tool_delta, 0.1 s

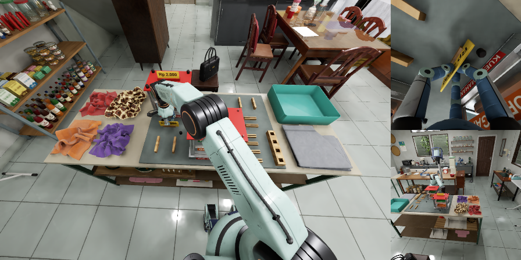R -166 651 490, -1 100 0, 4 0 100, 3, tips 0 -12 147, 6 4 147, -7 4 147. Base. Camera 1507, 0 84 55, 100 0 0

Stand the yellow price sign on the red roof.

R500500500500500500517t500523487i476485479m527485479 B500500500
